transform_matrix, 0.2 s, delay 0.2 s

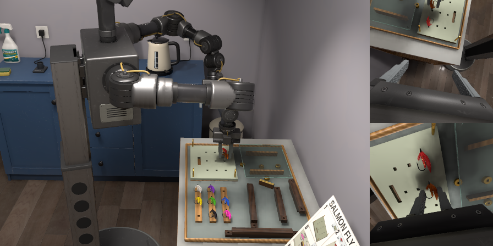R 491 -125 875, 0 0 -100, 96 -29 0, 29. L 528 148 972, -12 -43 -90, -96 27 0, 110. Base. Camera -81 -1517 1850, 24 84 -48, 96 -26 1
right matrix: 0.290 0.957 -0.001 0.491 0.957 -0.290 0.004 -0.125 0.004 -0.002 -1.000 0.875; gripper: 0.029
left matrix: -0.239 -0.964 -0.118 0.528 -0.864 0.266 -0.427 0.148 0.443 0.000 -0.896 0.972; gripper: 0.110
base: 0.000 0.000 0.000

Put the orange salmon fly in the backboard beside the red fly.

right matrix: 0.266 0.964 0.005 0.490 0.964 -0.266 0.009 -0.125 0.010 0.003 -1.000 0.866; gripper: 0.026
left matrix: -0.239 -0.964 -0.118 0.528 -0.864 0.266 -0.427 0.148 0.443 0.000 -0.897 0.973
